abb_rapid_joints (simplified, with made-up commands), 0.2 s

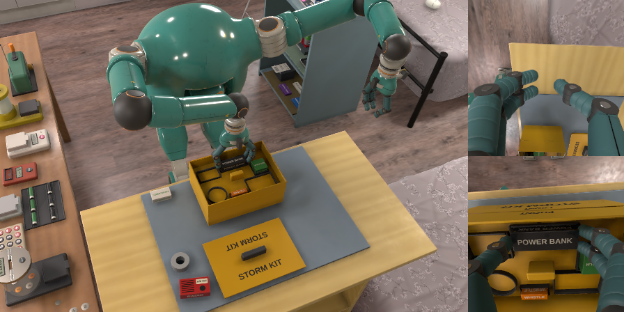R joints 138 43 -97 121 102 -68 13, 365 3 810, 0 0 -100, 0 100 0, 81, tips 0 -51 146, 12 48 147, -12 47 146. L joints 119 115 -78 110 -72 95 23, 416 455 927, 0 1 -100, 100 0 0, 19, tips 0 19 145, 12 -18 146, -12 -17 147. Torso joints 334. Base. Camera 1184 -361 1893, -59 26 -76, 37 93 3
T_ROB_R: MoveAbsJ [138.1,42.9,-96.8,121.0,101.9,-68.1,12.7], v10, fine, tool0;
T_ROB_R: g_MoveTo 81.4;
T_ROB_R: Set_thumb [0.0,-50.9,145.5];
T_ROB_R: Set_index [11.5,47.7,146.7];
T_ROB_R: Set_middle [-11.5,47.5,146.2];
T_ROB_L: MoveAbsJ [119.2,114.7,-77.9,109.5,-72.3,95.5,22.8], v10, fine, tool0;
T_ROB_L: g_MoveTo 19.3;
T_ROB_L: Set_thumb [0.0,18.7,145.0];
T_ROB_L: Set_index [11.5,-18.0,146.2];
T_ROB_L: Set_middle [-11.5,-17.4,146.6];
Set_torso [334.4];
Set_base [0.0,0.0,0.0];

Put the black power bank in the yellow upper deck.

T_ROB_R: MoveAbsJ [138.5,43.1,-96.4,120.9,102.8,-68.8,12.3], v30, fine, tool0;
T_ROB_R: g_MoveTo 85.3;
T_ROB_R: Set_thumb [0.0,-53.5,145.5];
T_ROB_R: Set_index [11.5,50.2,146.7];
T_ROB_R: Set_middle [-11.5,49.9,146.2];
T_ROB_L: g_MoveTo 19.5;
T_ROB_L: Set_thumb [0.0,18.8,144.9];
T_ROB_L: Set_index [11.5,-18.1,146.2];
T_ROB_L: Set_middle [-11.5,-17.7,146.7];
